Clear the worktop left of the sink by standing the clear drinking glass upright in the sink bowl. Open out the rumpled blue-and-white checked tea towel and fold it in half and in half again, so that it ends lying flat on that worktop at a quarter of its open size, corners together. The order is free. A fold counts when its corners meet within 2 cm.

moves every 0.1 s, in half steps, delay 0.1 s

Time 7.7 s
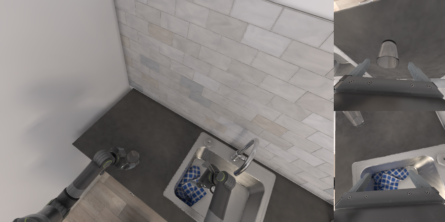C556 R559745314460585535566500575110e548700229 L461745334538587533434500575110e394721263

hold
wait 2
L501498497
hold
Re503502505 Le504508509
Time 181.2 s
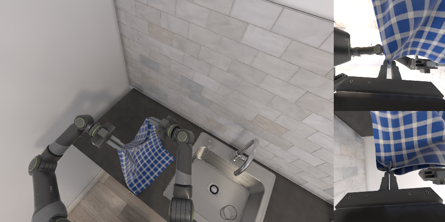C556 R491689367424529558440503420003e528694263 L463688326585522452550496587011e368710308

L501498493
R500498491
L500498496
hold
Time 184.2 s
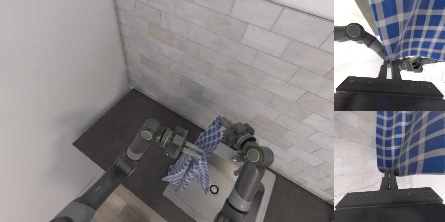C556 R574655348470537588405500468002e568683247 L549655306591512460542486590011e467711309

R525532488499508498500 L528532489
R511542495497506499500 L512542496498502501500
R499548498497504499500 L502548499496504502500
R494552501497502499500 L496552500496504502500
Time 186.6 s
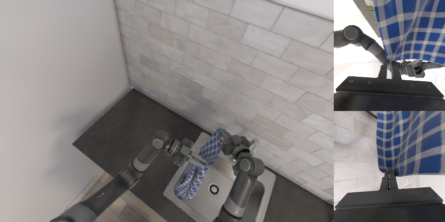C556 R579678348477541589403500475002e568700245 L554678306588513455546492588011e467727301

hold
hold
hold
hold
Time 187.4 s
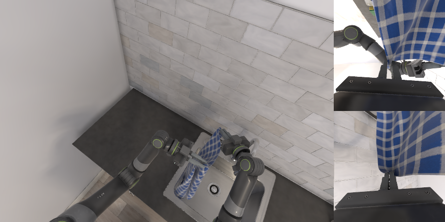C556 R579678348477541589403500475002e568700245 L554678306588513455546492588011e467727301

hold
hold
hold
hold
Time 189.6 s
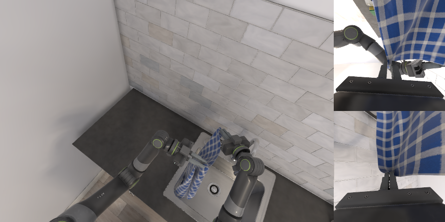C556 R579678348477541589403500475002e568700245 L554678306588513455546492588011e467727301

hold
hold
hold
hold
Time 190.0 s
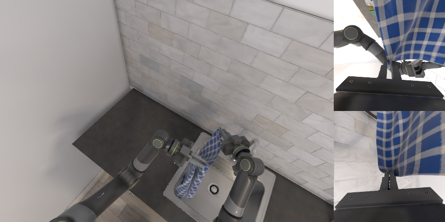C556 R579678348477541589403500475002e568700245 L554678306588513455546492588011e467727301

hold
R487460497502498499500 L487460500502498499500
R478424500503496501500 L477424503504496500500
R470412502503494501500 L468414503506496499500
R463420502504492500500 L461420506506496499500
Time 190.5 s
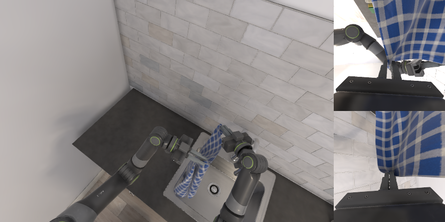C556 R576668348475540588404500473002e568695247 L551668306589514457544490589011e466721305

R454434507505492502500 L452434510506496499500
R441450511504490503500 L440450514
R426468517504486503500 L423468520501500502500
R410482522505482502500 L410482525
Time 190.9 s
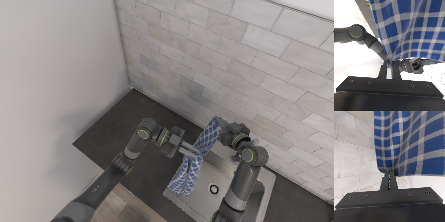C556 R565655350468537587406500466002e565684250 L539655309590516460542487590011e460711314

R403492525505482502500 L400494527501502502500
R399498525505482502500 L395498527501502502500
R398500524504482503500 L395498527501500502500
R398498524504482503500 L398498528501500502500
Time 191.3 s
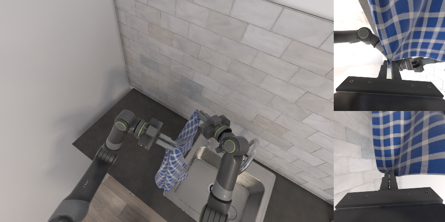C556 R544654357455533583412500453002e556683255 L517654316590518460543487590011e440709323

R400498523506482504500 L400498527502502504500
R401500522506482504500 L399500525
R403500521505484502500 L399500525499502503500
R401500522504486500500 L399498525499502503500
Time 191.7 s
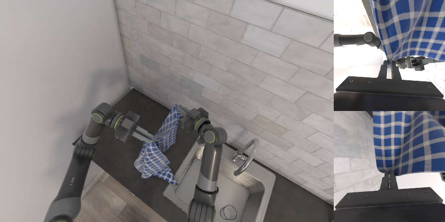C556 R521654363444529577419500441002e545681260 L494654323589520460543487589011e413705327

R401498522506486499500 L400498527
R406500517507486496500 L405500525502500504500
R425512510504486498500 L422510514503500505500
R451524500499488498500 L450524502503502505500
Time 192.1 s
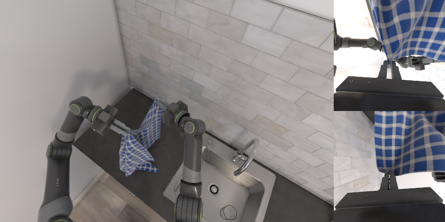C556 R499655369436527572426504433002e533674263 L471655329589522460544488589011e387698322

R488540484497490499500 L488542488504502509500
R517554471493490499500 L516554474504502513500
R537564466490492498500 L535562467504502513500
R540564463491494495500 L540566464506500513500
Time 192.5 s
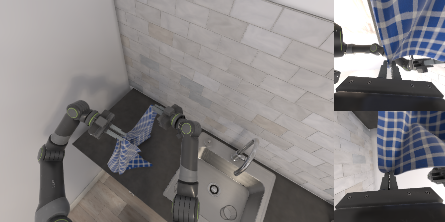C556 R498665367431530566431502427002e531677264 L469665326586530459546489588011e380699319

R537566462492496493500 L540568463507500514500
R538566459491496491500 L539568461505502515500
R542566459490498489500 L543568461505502515500
R549568460490500489500 L549570460505502515500
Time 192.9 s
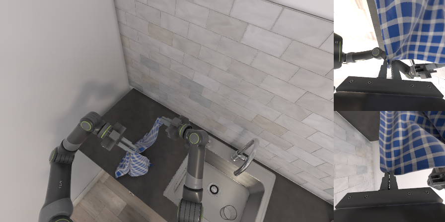C556 R507680360432539562433500426002e537692262 L479681319582540460547491588011e387709319

R551568459490500489500 L551570459506502517500
R549568460490498489500 L549568460506500517500
R546566462489498487500 L546568462505500515500
R544566463489500487500 L544570463504502513500
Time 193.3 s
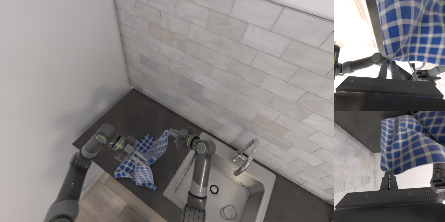C556 R519696352435549558433501426002e542705258 L490697311576552461549493587011e404724318

R542568464491500491500 L540574464504502512500
R541570466492500493500 L540576467504502512500
R540568467491500491500 L540576469503502510500
R540568467493500490500 L540578467503502510500
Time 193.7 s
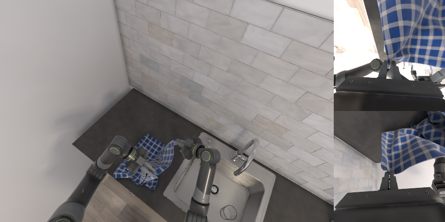C556 R528711345439558555433500426002e545715253 L500714304571559461551496586011e422740309

R540570467494500492500 L538578468503502510500
R536564469492498493500 L537572471502500508500
R522538480 L522544480503500505500
R505510493499500498500
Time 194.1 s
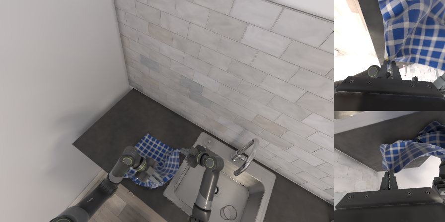C556 R537726339443564551433500425002e548723248 L508730298567564461552498585011e436753293

hold
hold
R498498496
hold
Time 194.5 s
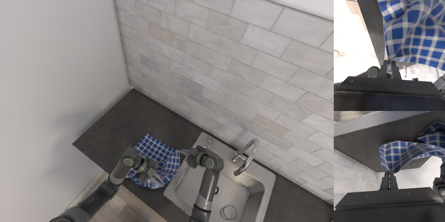C556 R536726339443564551433501425002e548723248 L508731298566564461552498585011e437754291

hold
hold
hold
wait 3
L502530495
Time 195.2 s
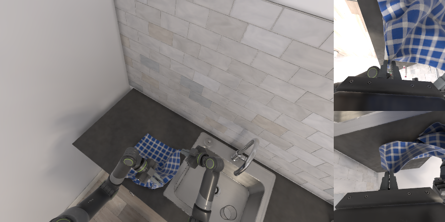C556 R537727339443564551433501426002e548724248 L508731298566564461552498585011e437754291

L504564494
L503574492502500504500
L503574492503500510500
L504574494504502513500
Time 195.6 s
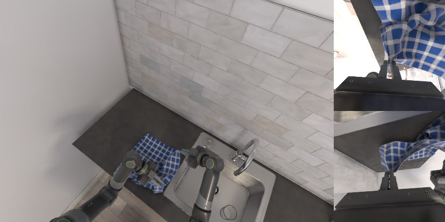C556 R537727339443564551433500426002e548724248 L509742297566565461552498585011e437759283

L504568494504502512540
L502540495504500507540
L500512496502500504540
L498498496500500500540
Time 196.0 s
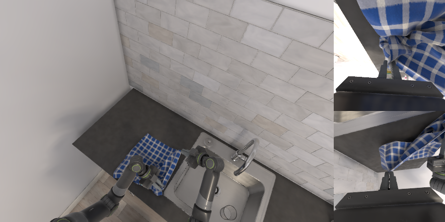C556 R537727339443564551433500425002e548724248 L510756296560571462553500585011e439763274

L498498496500500500538
L499498498
hold
hold
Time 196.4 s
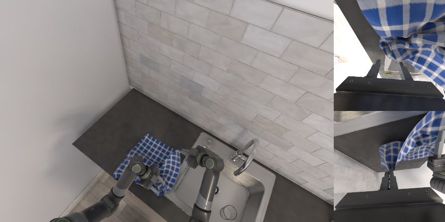C556 R537726339443564551433501425002e548723248 L509756296560571462553500585053e439763274

hold
hold
hold
hold
L497492499500498500500
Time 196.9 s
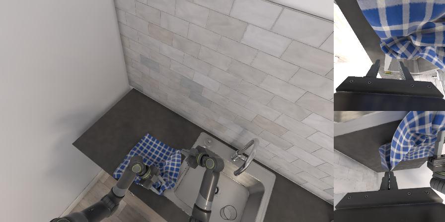C556 R537726339443564551433501426002e548723248 L510756296560571462553500585053e439763274

L484464512499490498500
L469434524497484499500
L464420531499480503500
L462422536503478505500
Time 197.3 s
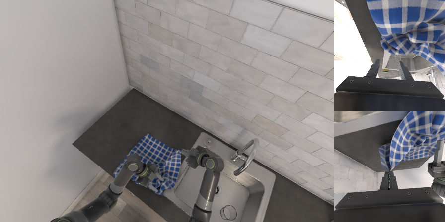C556 R537726339443564551433500426002e548723248 L506748299563570466547501588053e435761281

L463434543504476509500
L464448549505474511500
L467464554504472512500
L468478558501468511500
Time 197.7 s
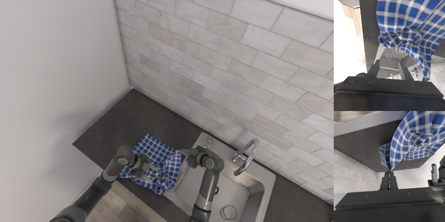C556 R537727339443564551433500425002e548724248 L498734309563575480530501596053e427751297

L468490562500468509500
L468496567501468511500
L469498569500468513500
L471498568498470514500
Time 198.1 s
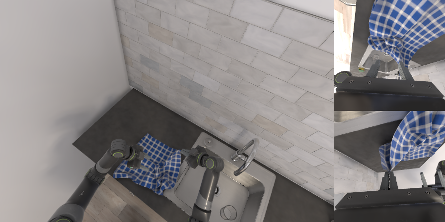C556 R536726339443564551433501426002e548724248 L490731324560580495505502600053e418744305

L472498570496470515500
L470498570496468515500
L469498569499468512500
L468500567500468509500
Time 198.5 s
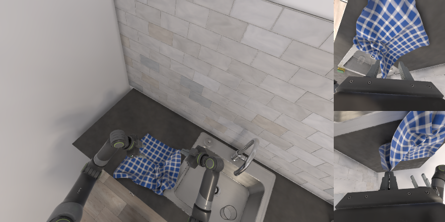C556 R537727339443564551433501426002e548724248 L484731340550586506481504598053e415738311

L474502564501468506500
L481506561502470504500
L488514557500470504500
L493522555499468507500
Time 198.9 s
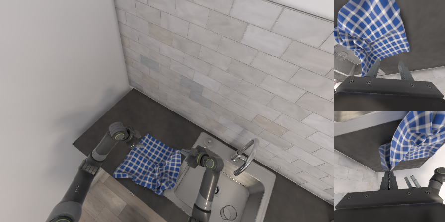C556 R536726339443564551433501426002e548724248 L478732355543589517458503591053e413734313

L504532549496466511500
L513540545495466513500
L522548540497466513500
L530554534497466508500
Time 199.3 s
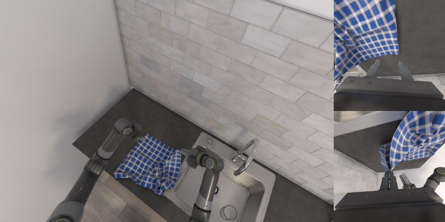C556 R537727339443564551433501426002e548724248 L478739367531592523436502577053e421734313

L533558531498466505500
L529554528499468503500
L519532515501480502500
L507510501
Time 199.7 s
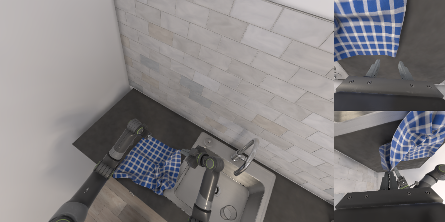C556 R537727339443564551433501426002e548724248 L484752376520594527419500558053e432736311

hold
hold
hold
hold
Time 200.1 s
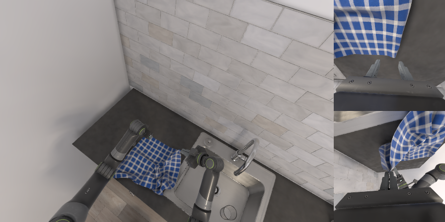C556 R536726339443564551433501425002e548724248 L485753376519594528417500556053e434736310

L503498496
L504496496
hold
hold
hold
